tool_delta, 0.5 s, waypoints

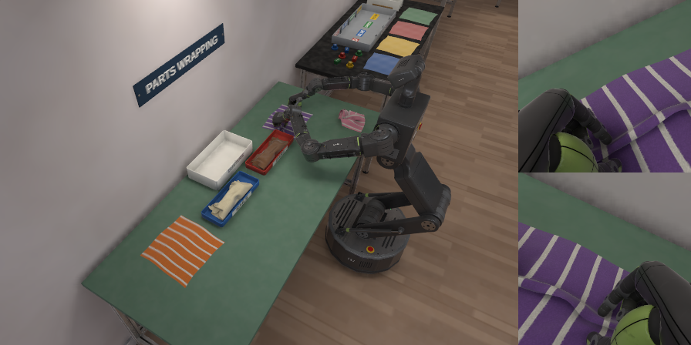R 187 1392 1815, -15 96 -26, -86 1 51, 10, tips 16 28 124, 15 62 125, 6 44 74, -10 40 66, -21 39 60. L 115 1392 1693, 15 96 25, 86 0 -51, 8, tips 15 -29 124, 15 -62 126, 7 -43 74, -10 -40 66, -21 -39 59. Base. Camera 1407, -1 73 69, 100 1 0

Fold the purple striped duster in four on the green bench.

R499506504500500500490t499506500i501492500m500500500r500500499l500500500 L498495504499500500492t500492500i502513499m500500500r500500500l500500500 B500500500
